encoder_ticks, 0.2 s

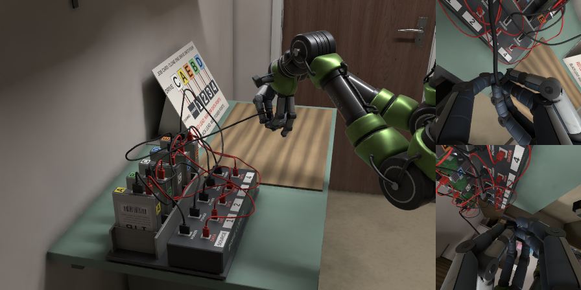R joints 20 -3 118 71 -75 159, 493 -148 235, 12 77 -62, -86 -23 -45, 17, tips 0 -15 146, 12 21 147, -12 17 148. L joints -43 15 113 1 -74 170, 491 -148 239, 24 -9 -97, 61 -76 22, 16, tips 0 -3 140, 12 -16 144, -12 -54 147. Torso joints 722. Base. Camera 329 954 690, 24 -87 -43, -97 -25 -2
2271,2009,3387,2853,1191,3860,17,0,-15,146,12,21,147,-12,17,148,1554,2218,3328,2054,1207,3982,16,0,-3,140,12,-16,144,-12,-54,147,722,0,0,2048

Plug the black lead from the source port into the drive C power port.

2270,2005,3390,2853,1196,3856,2,0,-1,140,12,21,147,-12,-7,138,1555,2221,3326,2053,1203,3985,1,0,-19,128,12,12,130,-12,-54,147,722,0,0,2048
